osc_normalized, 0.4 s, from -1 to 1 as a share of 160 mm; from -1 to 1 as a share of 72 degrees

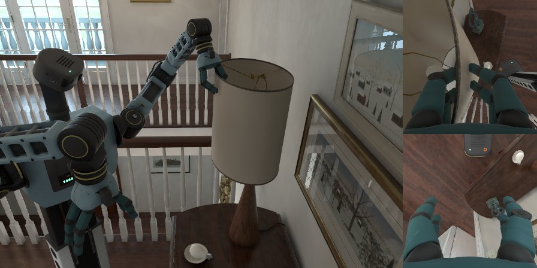R 492 -127 1475, 0 0 -100, 0 100 0, 112, tips 19 -66 131, 19 66 131, -19 66 131, -19 -66 131. L 308 457 1557, 49 -11 -87, -53 -82 -19, 0, tips 19 3 129, 19 -8 130, -19 -6 130, -19 6 129. Camera 951 -326 1973, -58 64 -51, 74 68 1

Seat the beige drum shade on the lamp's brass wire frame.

[0.000, 0.000, 0.000, 0.000, 0.000, 0.000, -1.00, 0.000, 0.000, 0.000, 0.000, 0.000, 0.000, 0.000, 0.000, 0.000, 0.000, 0.000, 0.000, 0.003, -0.001, 0.000, 0.001, -0.002, -0.001, 0.72, 0.000, 0.160, 0.042, 0.000, -0.242, 0.117, 0.000, -0.229, 0.095, 0.000, 0.244, 0.109]
